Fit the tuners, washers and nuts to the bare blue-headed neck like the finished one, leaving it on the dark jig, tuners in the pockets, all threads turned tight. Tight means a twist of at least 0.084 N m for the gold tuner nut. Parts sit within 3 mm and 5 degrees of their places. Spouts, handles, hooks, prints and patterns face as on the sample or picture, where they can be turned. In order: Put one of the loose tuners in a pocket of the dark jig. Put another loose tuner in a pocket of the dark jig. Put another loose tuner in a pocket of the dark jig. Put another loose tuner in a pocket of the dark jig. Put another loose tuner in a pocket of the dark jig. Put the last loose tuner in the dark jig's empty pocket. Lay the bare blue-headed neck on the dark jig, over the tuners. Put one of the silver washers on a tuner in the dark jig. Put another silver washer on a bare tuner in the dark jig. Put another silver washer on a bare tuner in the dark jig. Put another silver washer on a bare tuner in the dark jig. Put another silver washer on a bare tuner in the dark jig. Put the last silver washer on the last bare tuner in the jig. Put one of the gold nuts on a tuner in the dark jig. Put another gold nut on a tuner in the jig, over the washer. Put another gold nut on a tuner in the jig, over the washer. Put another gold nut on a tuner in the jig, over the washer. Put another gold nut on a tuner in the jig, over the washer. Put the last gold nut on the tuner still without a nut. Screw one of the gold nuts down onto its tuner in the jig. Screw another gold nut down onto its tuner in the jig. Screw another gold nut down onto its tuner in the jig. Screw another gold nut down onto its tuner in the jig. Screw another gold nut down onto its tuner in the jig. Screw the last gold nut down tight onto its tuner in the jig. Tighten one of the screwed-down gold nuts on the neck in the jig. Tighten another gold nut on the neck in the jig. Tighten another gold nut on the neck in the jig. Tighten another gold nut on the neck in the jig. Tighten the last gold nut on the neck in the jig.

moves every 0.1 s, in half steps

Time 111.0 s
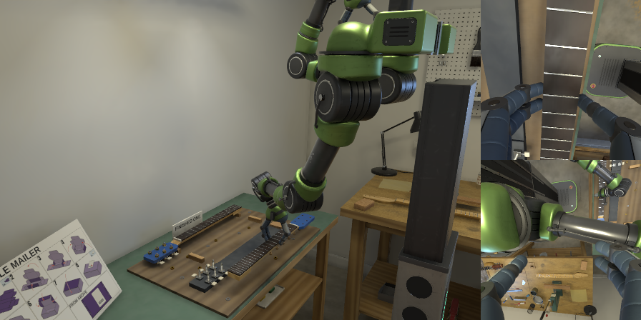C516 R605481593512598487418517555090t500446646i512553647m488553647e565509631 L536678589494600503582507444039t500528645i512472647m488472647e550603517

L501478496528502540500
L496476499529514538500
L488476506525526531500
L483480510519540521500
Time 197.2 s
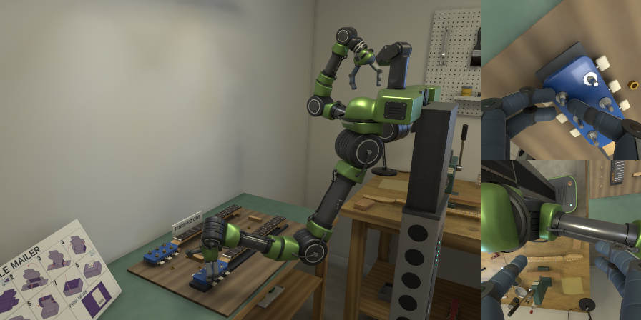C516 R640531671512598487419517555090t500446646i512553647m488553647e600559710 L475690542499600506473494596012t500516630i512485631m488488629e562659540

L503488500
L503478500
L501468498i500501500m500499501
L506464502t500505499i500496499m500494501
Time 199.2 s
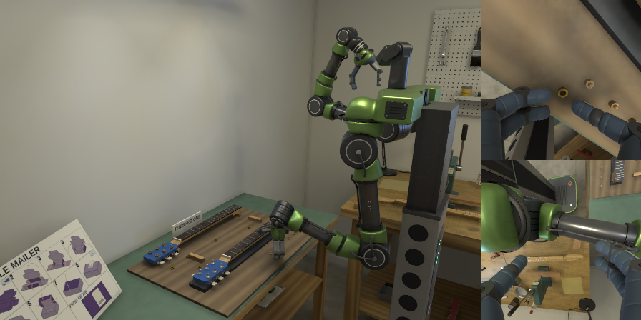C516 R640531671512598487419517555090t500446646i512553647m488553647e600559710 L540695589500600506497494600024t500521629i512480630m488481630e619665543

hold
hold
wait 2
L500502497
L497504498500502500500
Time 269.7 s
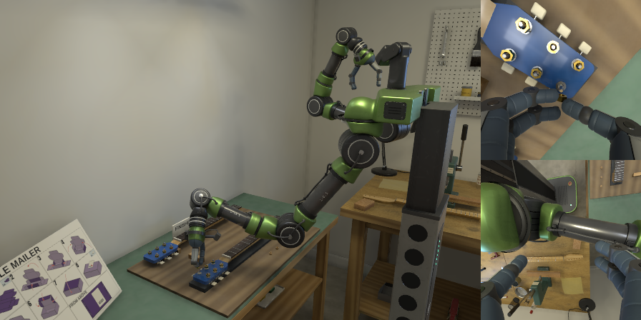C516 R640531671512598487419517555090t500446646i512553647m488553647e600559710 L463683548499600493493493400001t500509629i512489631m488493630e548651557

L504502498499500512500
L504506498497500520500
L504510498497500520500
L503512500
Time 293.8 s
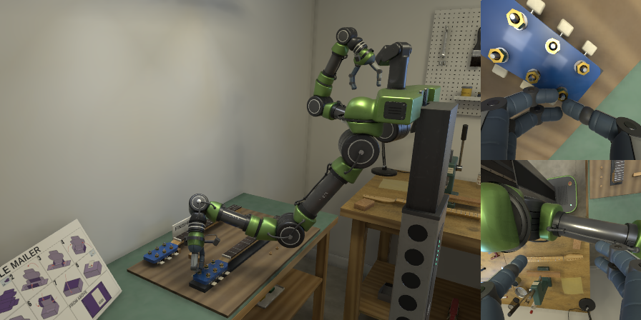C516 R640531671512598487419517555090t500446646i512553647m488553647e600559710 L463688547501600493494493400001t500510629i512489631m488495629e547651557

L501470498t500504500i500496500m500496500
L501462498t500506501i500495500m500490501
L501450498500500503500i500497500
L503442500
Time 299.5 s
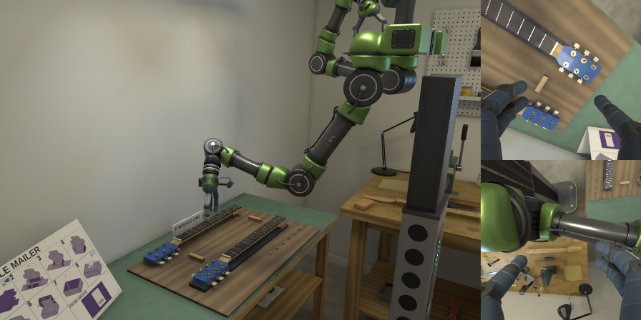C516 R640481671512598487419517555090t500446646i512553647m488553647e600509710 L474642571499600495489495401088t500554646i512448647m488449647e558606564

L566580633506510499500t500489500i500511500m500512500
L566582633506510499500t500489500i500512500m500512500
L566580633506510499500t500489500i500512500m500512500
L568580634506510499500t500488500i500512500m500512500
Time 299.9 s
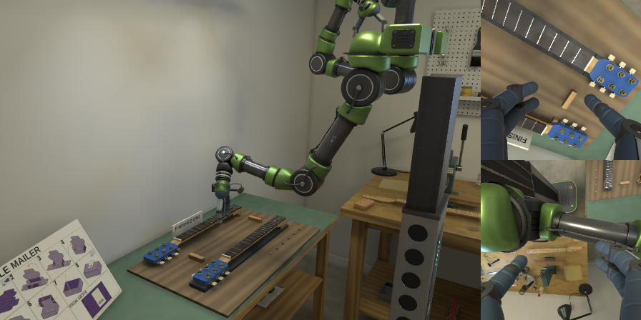C516 R640481671512598487419517555090t500446646i512553647m488553647e600509710 L485656595499600497483497402057t500539646i512464647m488465647e564608570

L568580631506510499500t500488500i500512500m500512500
L564580626t500487500i500513500m500512500
L552576602503506500500t500487500i500513500m500512500
L539566576503504500500t500498499i500502499m500501499
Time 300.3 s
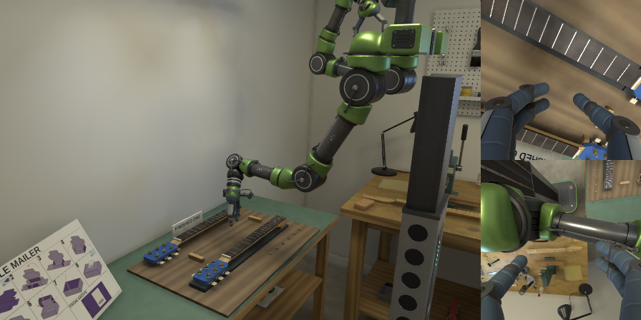C516 R640481671512598487419517555090t500446646i512553647m488553647e600509710 L495669615499600499478499402027t500523646i512478647m488480647e566607577

L525544543t500494498i500505499m500505499
L512522521t500498500i500501500m500501500
Lt500495499i500504499m500504499
Lt500495499i500504499m500503499
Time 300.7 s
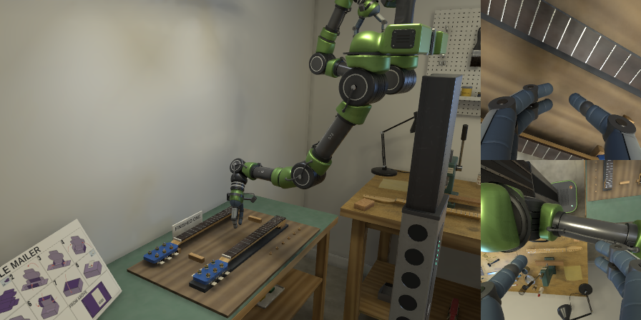C516 R640481671512598487419517555090t500446646i512553647m488553647e600509710 L498675621500600500477499403020t500519645i512482646m488483646e566605580

Lt500498500i500503500m500502500
Li500501500m500500501
Lt500497500i500502500m500502500
Lt500501500i500500501m500499500
L501500496t500497499i500503499m500502499
Lt500500501i500499500m500500501
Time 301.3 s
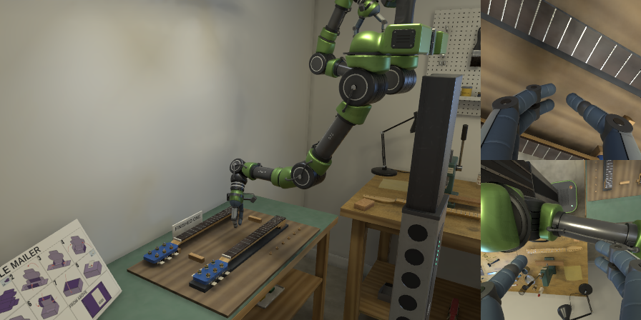C516 R640481671512598487419517555090t500446646i512553647m488553647e600509710 L498675621500600500477500403013t500515644i512486646m488485646e565605580

Lt500497499i500502499m500502500
L500498497t500497499i500502499m500503499
Lt500501501i500500501m500500501
Lm500499501
Lt500503501
hold
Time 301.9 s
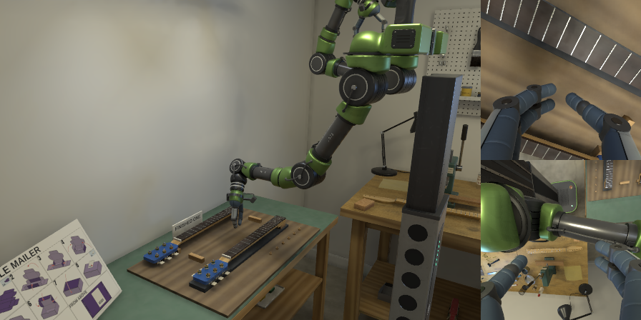C516 R640481671512598487419517555090t500446646i512553647m488553647e600509710 L498675621500600500477500403013t500515645i512485647m488485647e565605580

B499503500
B495511501
B490523501
B484536502
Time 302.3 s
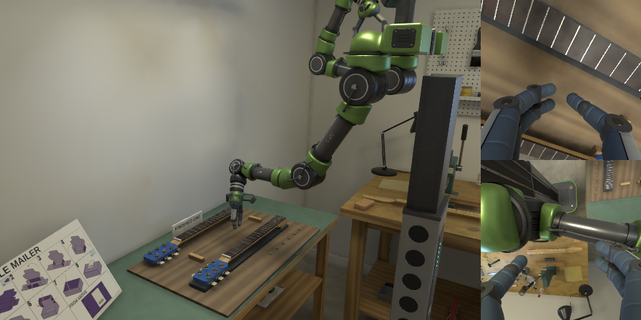C516 R639481669512598486418518555090t500446646i512553647m488553647e599509705 L497675617500600499477499403014t500516645i512485647m488485647e565606575

B480547502
B477554503
R499496482 B475559503
B474561503
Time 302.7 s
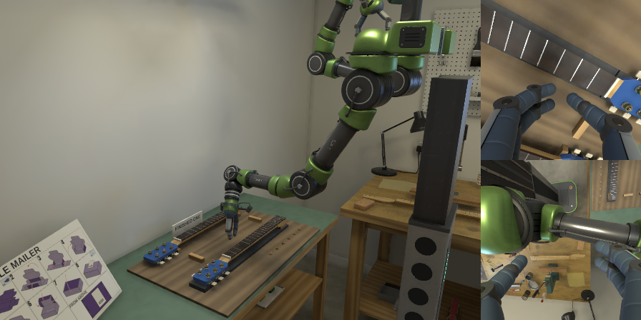C516 R634481643512598487418517555090t500446646i512553647m488553647e593509681 L492675591500600500478500402014t500516645i512485647m488485647e560606552

B474559503
B476554503
B479547503
B484539502
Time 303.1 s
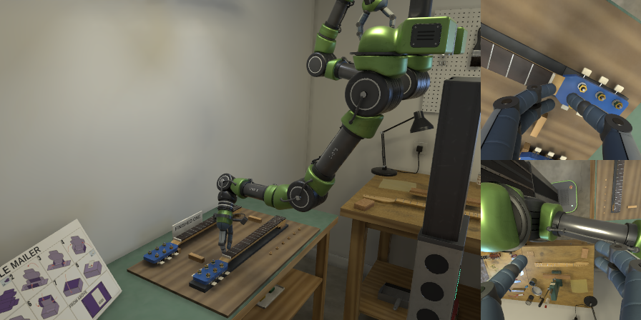C516 R628481618512598487418517554090t500446646i512553647m488553647e588509657 L487675565500600500479500402014t500516645i512485647m488485647e556605527

B488528501
B493516501
hold
hold
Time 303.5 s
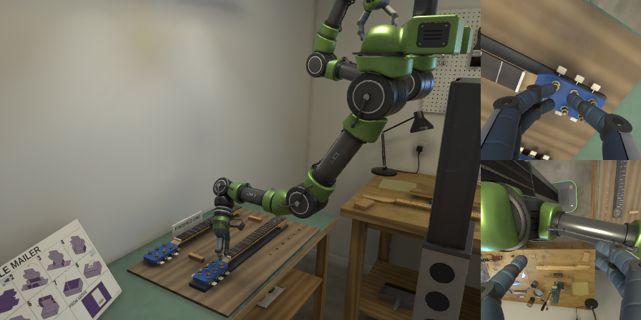C516 R626481609512598487417517554090t500446646i512553647m488553647e587510649 L485675556500600500479500402014t500516645i512485647m488485647e554605518

L505498506
hold
hold
hold
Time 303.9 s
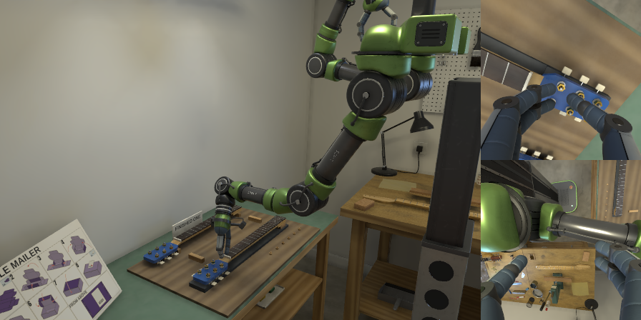C516 R627481612512598487417517554090t500446646i512553647m488553647e586509649 L486675558500600499479499402014t500516645i512485647m488485647e554605518

hold
hold
hold
hold
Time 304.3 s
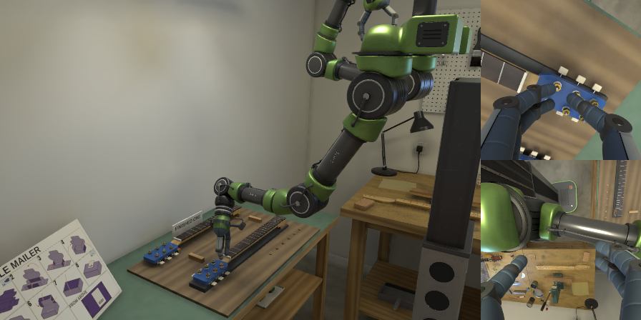C516 R627481610512598487417517554090t500446646i512553647m488553647e586509649 L485675557500600500479500402014t500516645i512485647m488485647e554605518

hold
hold
hold
L498518496
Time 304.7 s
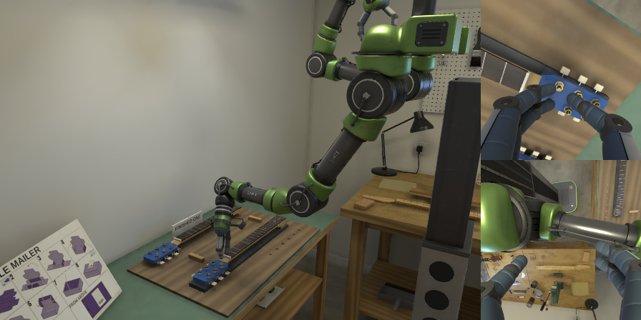C516 R627481611512598487417517554090t500446646i512553647m488553647e586509649 L486675557500600500479500402014t500516645i512485647m488485647e554605518

L496536499
L494536501501502498500
hold
hold
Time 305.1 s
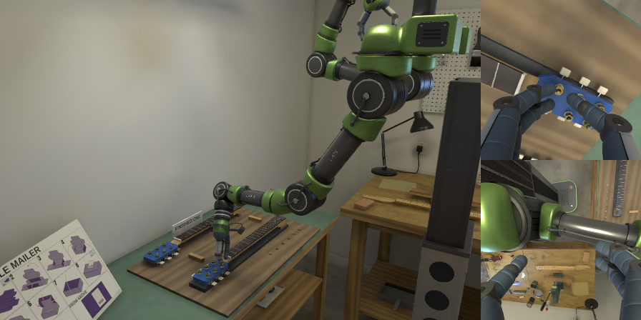C516 R627481611512598487417517554090t500446646i512553647m488553647e586509649 L485680557500600500479500402014t500516645i512485647m488485647e552604519

hold
hold
hold
L502510497500476500500t500499500
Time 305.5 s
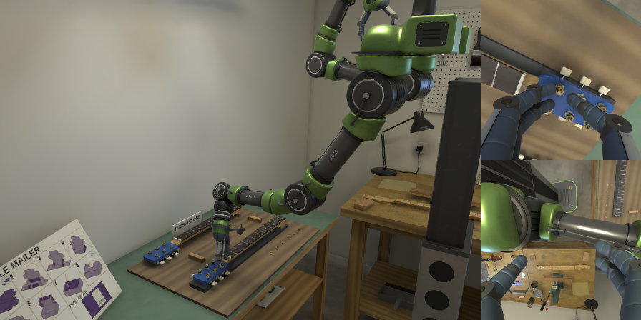C516 R627481611512598487417517554090t500446646i512553647m488553647e586509649 L485680558500600500478500402014t500516645i512485647m488485647e552604519

L501520498500450500500
L501526498500416500500
L503524500500390500500
L503516500500366500500
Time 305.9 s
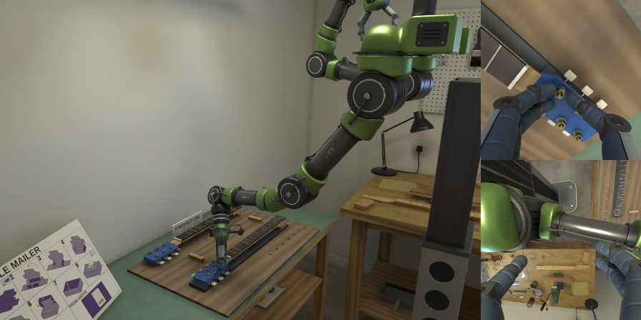C516 R627481611512598487417517554090t500446646i512553647m488553647e586509649 L485684558500600501514501401013t500515645i512485647m488485647e546599523

L504506498500350500500
L505502496498342499500
L505500496498338499500t500496500i500505500m500504500
L505502496500336497500m500505500
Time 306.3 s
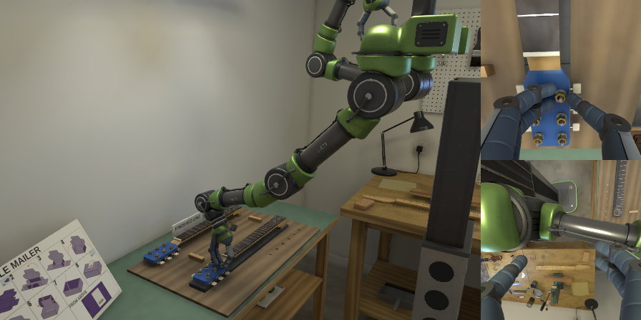C516 R627481611512598487417517554090t500446646i512553647m488553647e586509649 L485685558499600500582501443011t500515645i512486647m488486647e536593523

L504502498500342497500t500498500i500506500m500505500
L504502498501384498500t500501500i500506500m500506500
L503498500501432498500i500506500m500505500
Lt500499499i500501499m500501499
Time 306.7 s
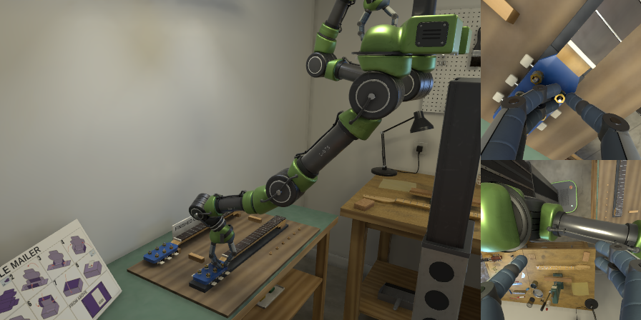C516 R627481611512598487417517554090t500446646i512553647m488553647e586509649 L485686558499600500600501509006t500515646i512492647m488491647e538597517

Lt500494498i500502498m500503498
L504500498t500491497i500504497m500505497
hold
L502498497t500496499i500503499m500505498
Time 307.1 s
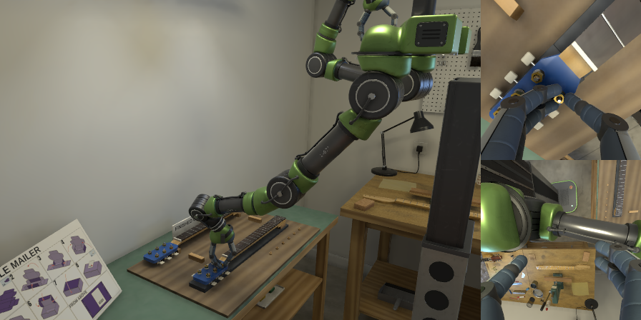C516 R627481611512598487417517554090t500446646i512553647m488553647e586509649 L485686558500600500599500513003t500512645i512492646m488491647e538597516

hold
L502498497500510500500
L502498497500530500500i500502499
L502498497500564500500
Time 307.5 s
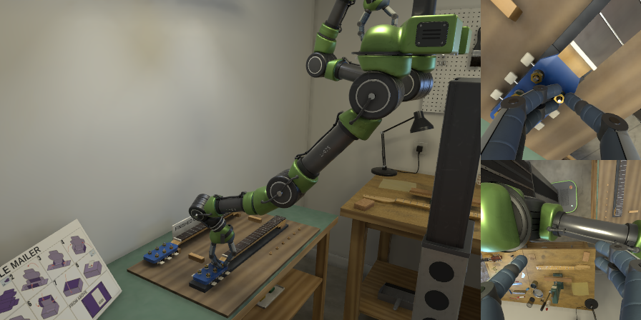C516 R627481611512598487417517554090t500446646i512553647m488553647e586509649 L485686558500600500600500509004t500513645i512492646m488491647e538597517

L501498496500604500500
L501498496500636500500
L501496496500654500500
L502496494498660499500t500495498i500503499m500501499
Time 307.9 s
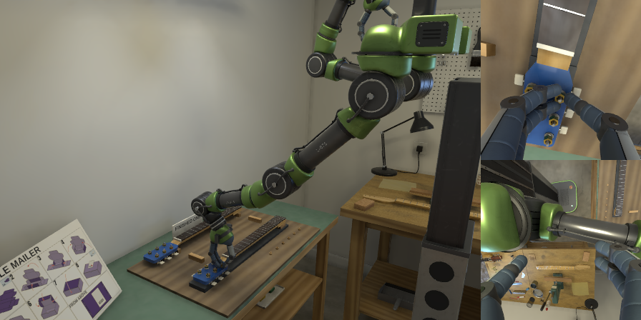C516 R627481611512598487417517554090t500446646i512553647m488553647e586509649 L485686558499600501586501448002t500512645i512492646m488493646e535592523

L501496496497664500500t500494498
L501496496497664500500i500504499m500502500
L501498496499664502500
L500498497499664502500m500503499
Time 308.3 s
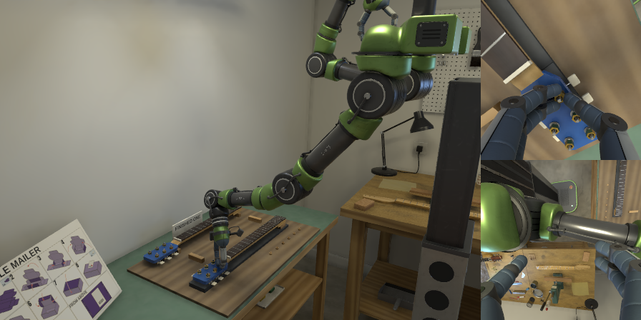C516 R627481611512598487417517554090t500446646i512553647m488553647e586509649 L485686558500600501514501401002t500512645i512492646m488493646e545599523

L500498497499664502500
L500498497499664502500
L500498497499664502500
L501498498499664502500
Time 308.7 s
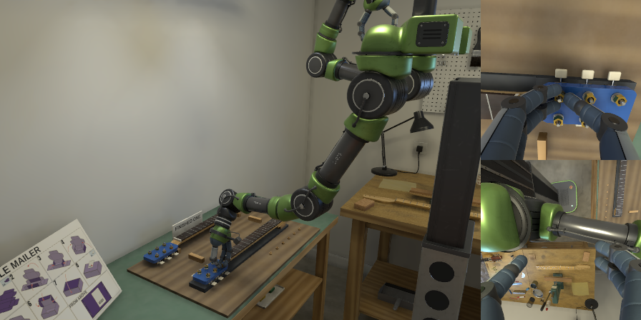C516 R627481611512598487417517554090t500446646i512553647m488553647e586509649 L484686558502600501432502426002t500512645i512492647m488493646e558608515

L501498498499664504500
L500496500499658504500
L500496500502646504500
L500496500502632504500t500496498m500502499
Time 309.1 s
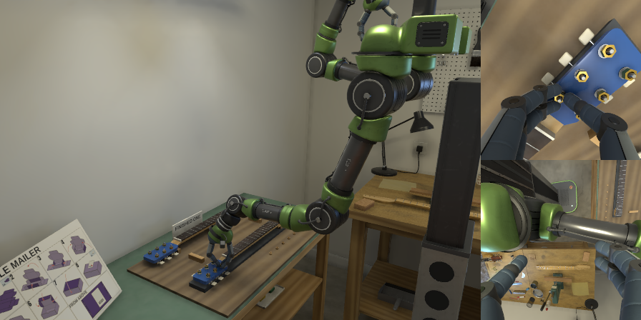C516 R627481611512598487417517554090t500446646i512553647m488553647e586509649 L484686558502600499400502504002t500512645i512492647m488493646e568613505

L498498499503590502500t500498499i500501499m500501499
L498498499503546502500t500501500i500499500m500499500
L501496498502500501500t500502500i500498500m500498500
L502494497502470501500t500504500i500497500m500497500
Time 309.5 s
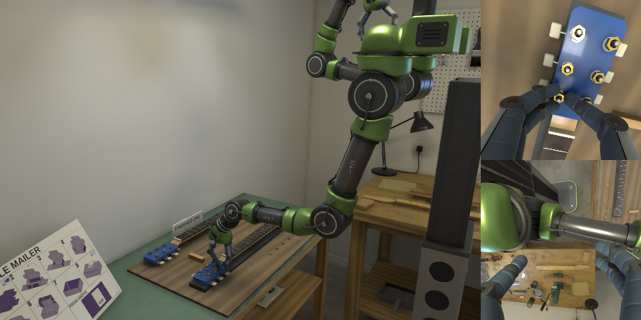C516 R627481611512598487417517554090t500446646i512553647m488553647e586509649 L484686558500600500408500540005t500513645i512490647m488491646e569614502

L502492497500434500500m500497500
L501492496500402500500t500501500
L500494497500374500500
L500496497500354500500i500497500m500497500
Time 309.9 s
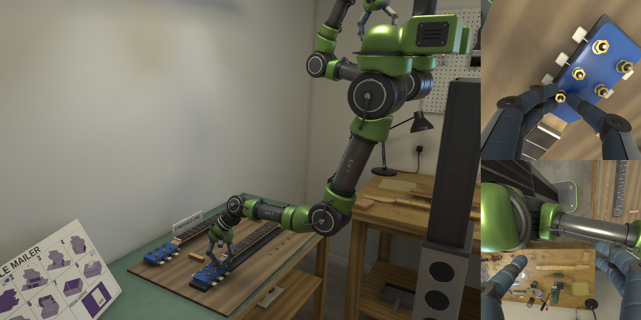C516 R627481611512598487417517554090t500446646i512553647m488553647e586509649 L485685558501600500400501497010t500515645i512488647m488489646e568614505

L500496497499342502500
L500496497499336502500
L500496497498334503500
L502496497497334500500
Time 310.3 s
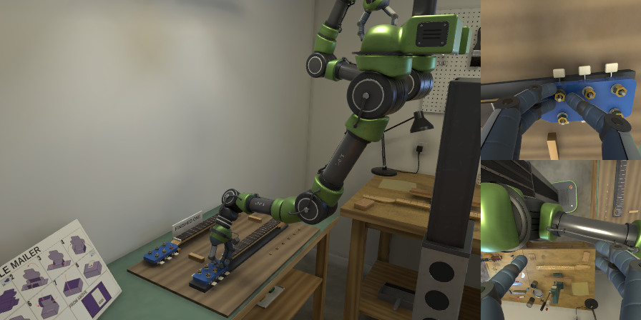C516 R627481611512598487417517554090t500446646i512553647m488553647e586509649 L484685558501600502437502422012t500515645i512486647m488486646e558608515

L502496497497334500500
L504496495498334499500
L504494495498334499500
L506494495500334497500
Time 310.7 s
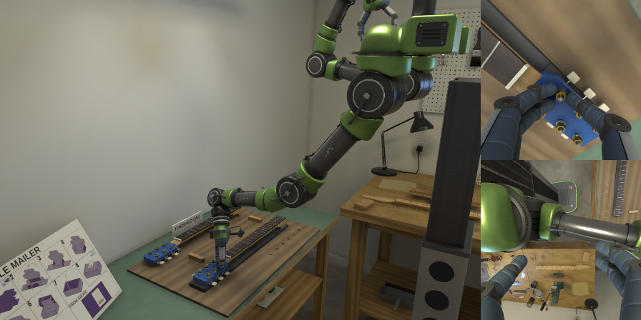C516 R627481611512598487417517554090t500446646i512553647m488553647e586509649 L485685558499600501522502402012t500515645i512486647m488486646e545599523

L505494496500334497500
L505496496500334497500
L504496498500334497500
L504496498501334498500
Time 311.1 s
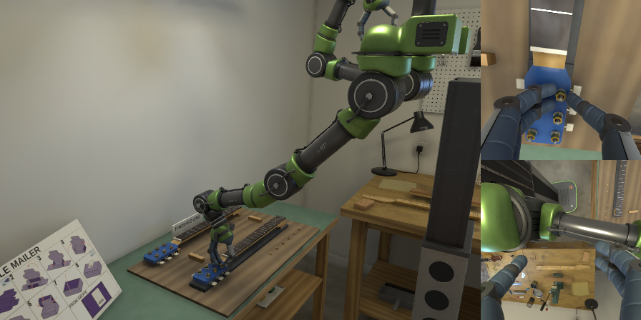C516 R627481611512598487417517554090t500446646i512553647m488553647e586509649 L485685558498600500590501456012t500515645i512486647m488486646e536594522

L504498498501334498500
L504498498502334497500
L503498500502334497500
L503496500503334500500
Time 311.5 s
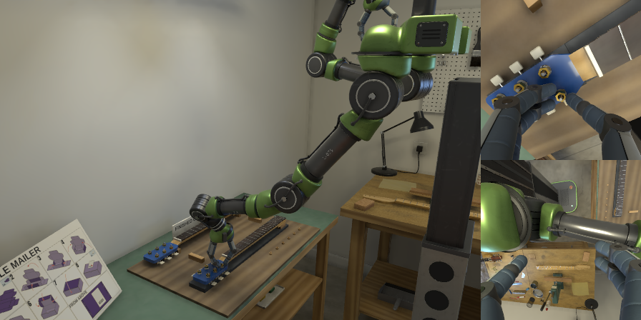C516 R627481611512598487417517554090t500446646i512553647m488553647e586509649 L485685558499600499590501543012t500515645i512486647m488486646e542601513

L503496500503334500500
L503496500503334500500
L502498501503332500500
L500500500502332501500
